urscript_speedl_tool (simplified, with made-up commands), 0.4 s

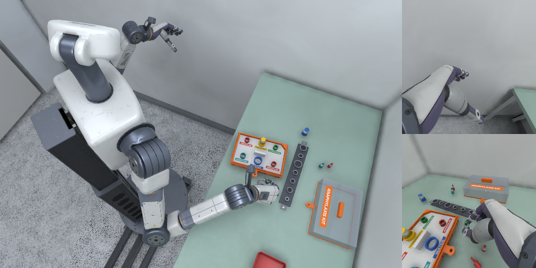R 244 1071 334, 20 77 61, 95 0 -32, 1, tips 15 35 124, 16 57 125, 7 44 63, -10 42 56, -22 41 51. L -131 939 976, 73 67 -13, -17 0 -99, 96, tips 15 12 123, 21 -106 124, 4 -106 125, -13 -107 122, -28 -104 102. Base. Camera 1171, -2 89 46, 100 2 0

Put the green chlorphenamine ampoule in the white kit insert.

right: speedl(in_tool([0.203, 0.013, 0.144, 0.16, 0.01, -0.18]), a=5)
right: rq_move(255)
right: set_thumb([0.000, 0.000, 0.000])
right: set_index([0.000, 0.000, 0.000])
right: set_middle([0.000, 0.003, -0.003])
right: set_ring([0.001, 0.004, -0.001])
right: set_little([0.000, 0.000, 0.000])
left: speedl(in_tool([0.000, 0.000, 0.000, 0.00, 0.00, 0.00]), a=5)
left: rq_move(0)
left: set_thumb([0.000, 0.000, 0.000])
left: set_index([0.000, 0.000, 0.000])
left: set_middle([0.000, 0.000, 0.000])
left: set_ring([0.000, 0.000, 0.000])
left: set_little([0.000, 0.000, 0.000])
set_base([0.000, 0.000, 0.000])
